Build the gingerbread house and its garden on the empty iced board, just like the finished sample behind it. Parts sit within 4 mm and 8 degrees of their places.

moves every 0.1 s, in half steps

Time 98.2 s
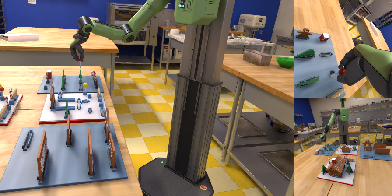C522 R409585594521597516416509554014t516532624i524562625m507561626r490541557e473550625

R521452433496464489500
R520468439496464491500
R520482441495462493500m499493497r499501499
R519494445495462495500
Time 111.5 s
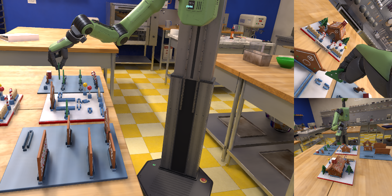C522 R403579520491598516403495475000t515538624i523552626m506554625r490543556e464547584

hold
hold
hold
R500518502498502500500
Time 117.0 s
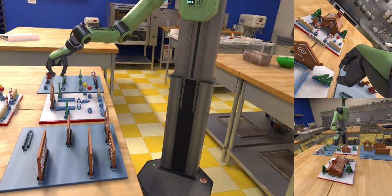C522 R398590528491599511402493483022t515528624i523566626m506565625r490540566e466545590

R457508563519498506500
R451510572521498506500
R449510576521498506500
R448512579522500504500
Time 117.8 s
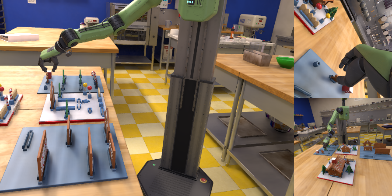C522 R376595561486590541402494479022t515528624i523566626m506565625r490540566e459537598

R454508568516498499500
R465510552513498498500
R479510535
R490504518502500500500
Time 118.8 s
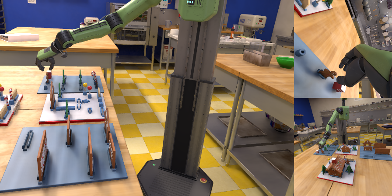C522 R369597572486587548403496478022t515528624i523566626m506565625r490540566e456534597

R498510500503498496500
R496522499502496492500
R498538498497498493500
R500548500493498496500
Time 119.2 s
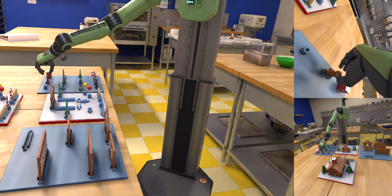C522 R368603572489588547403500476022t515528624i523566626m506565625r490540566e456534593

R502542500492498498500
R502526500494498499500
R502514500
R500504500
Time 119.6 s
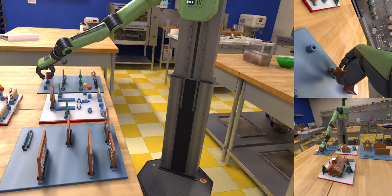C522 R369609572489589544403500475022t515528624i523566626m506565625r490540566e457535590

hold
hold
Rt500504500i500494499m500497500
Rt500505500m500496500
Rt500505500i500494500m500496500
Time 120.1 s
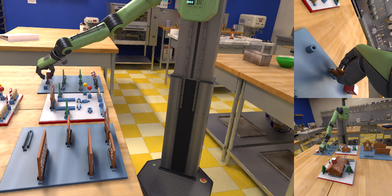C522 R369609572489589544403500475016t515531624i523561625m506563625r490540566e457535590

Rt500504500i500496500m500496500
Rt500504500i500496500m500496500
Rt500504500i500495500m500496500
Rt500504500i500495500m500496500
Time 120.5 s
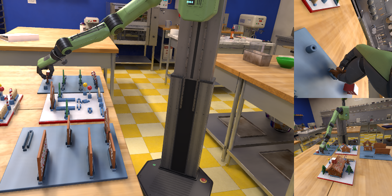C522 R368609572489589544403500475006t515536624i523556625m506558625r490540566e457535590

Rt500504500i500495500m500496500
Rt499500500i500499500m500495500
Rt500502499i500498499m500499500
Rt501510497i499495498m500498498
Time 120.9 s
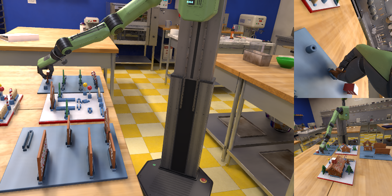C522 R369608572489589544403500475004t515535625i524554626m506554626r490540566e457535590

Rt502518494i498492497m499495497r500500497
Rt502522492i498490496m499492496
R502490498502502500500i498489496m499491496r500500497
R502480498r500500497
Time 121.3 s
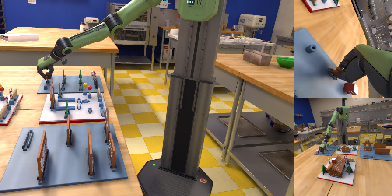C522 R369608572489589544403500475001t515538624i524554626m506555625r490540563e457535590

R502468498504504501500
R508462500506506501500r500500497
R520454502508512502500
R534450505508520500500r500501497
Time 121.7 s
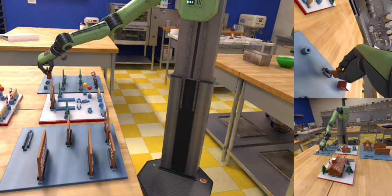C522 R371600572491587548402500481001t515538624i525553626m506555625r490540559e457535595

R542444506510524500500
R548442505511526498500
R553442508511528498500i496489495r500501498
R559448510510530500500
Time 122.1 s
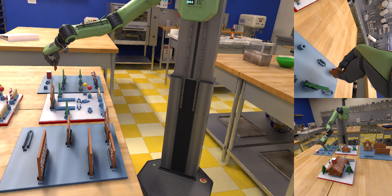C522 R381588573501583555400501499001t515538624i525553626m506555625r490542557e456534600

R569464513508530502500
R576480517506532503500
R580492520503532505500
R578498517503532507500
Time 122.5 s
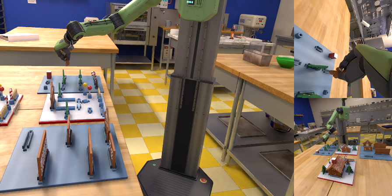C522 R397582577511581557402497522001t515538624i523553625m506555625r490542556e458535604

R564502515501526506500
R545502509501518504500
R522502504
hold
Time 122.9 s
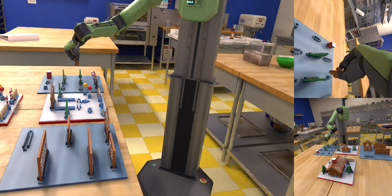C522 R407583579515582556406494535001t515538624i523553625m506555625r490542556e461537607

R500500500
hold
B500500501
B500500507
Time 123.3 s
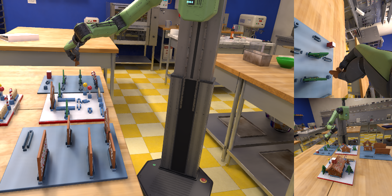C522 R407583578515582556406494535001t515538624i523553625m506555625r490542556e461537607

B500500519
B500500534
B500500546
R503500496 B500500557
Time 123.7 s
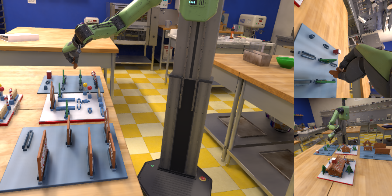C522 R409583561509582557403494524001t515538624i523553625m506555625r490542556e460537597

R503498496 B500500565
B500500571
B500500574
B500500576
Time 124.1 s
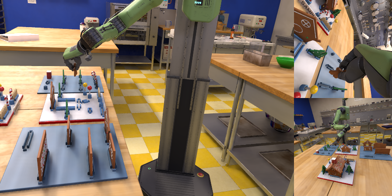C522 R419583528497582558400494503001t515538624i523553625m506555625r490542556e461537575

B500500574
B500500570
B500500563
B500500553
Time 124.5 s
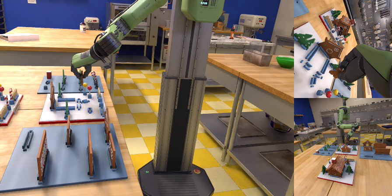C522 R435583499485582556402494483001t515538624i523553625m506555625r490542556e466537552

B500500541
B500500529
R500502502 B500500516
R498502502
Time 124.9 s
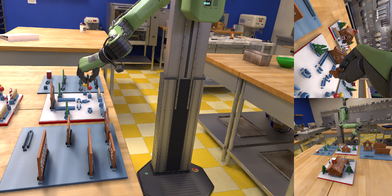C522 R442583489481581555403494475001t515538624i523553625m506555625r490542556e470537543

hold
hold
hold
hold
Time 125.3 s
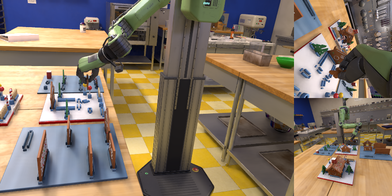C522 R442583490481582555403494476001t515538624i523553625m506555625r490542556e470537543

R503516496496500497500
R505538495493502496500
R507560493487502493500
R510574492485502491500
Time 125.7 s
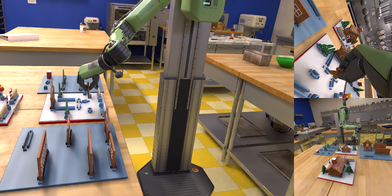C522 R443593488485586549403496477001t515538624i523553625m506555625r490542556e472540544

R510572492485502491500
R508558491487502493500
R505542495491502496500
R502528500494500497500
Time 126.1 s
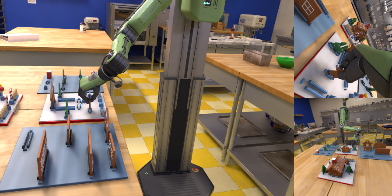C522 R444604487489590543402499479001t515538624i523553625m506555625r490542556e476543544

R500520502496500499500
R500518502496500499500
hold
hold
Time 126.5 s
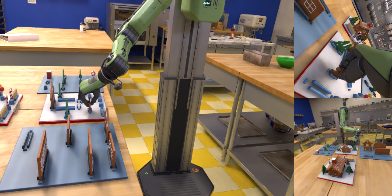C522 R444607487490591541402499478001t515538624i523553625m506555625r490542556e477544545

R500500500
hold
Rt503515495i498492497m500493497r500501500
Rt501505499i499497499m500498499
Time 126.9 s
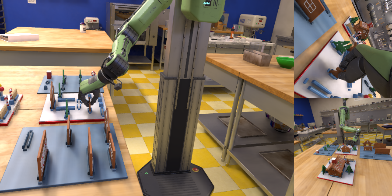C522 R444607487490591541402499478001t515538625i523553626m506555625r490543556e477544545

Rt500499500i500501500m500501500r500499500
Rt500498500i500502500m500502500r500499500
Rt500497500i500503500m500504500
Rt500496500i500504500m500504500
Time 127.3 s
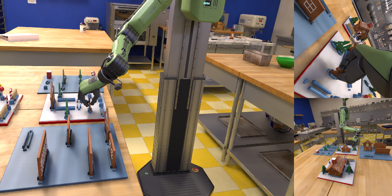C522 R444607487490591541402499478007t515535625i523556626m506558625r490542556e477544545

Rt500492500i500510500m500508500r500499504
Rt500494500r500499507
Rm500505500r500499508
Rr500499506
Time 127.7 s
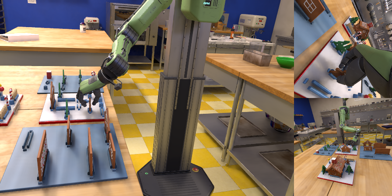C522 R444607487490591541402499478021t515528625i523565626m506565625r490541563e477544545

hold
Rr500500502
R500498500
R502482500502500502500
